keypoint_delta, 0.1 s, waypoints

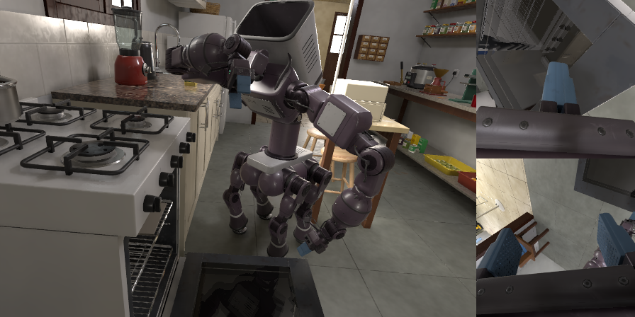R 18 150 853, 11 79 -61, -18 62 77, 93. L 346 797 948, -70 72 -3, 66 66 35, 0. Camera 1168, 3 38 92, 100 -9 0

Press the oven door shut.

R501500499500501500498500501 L555532533514511496511512501
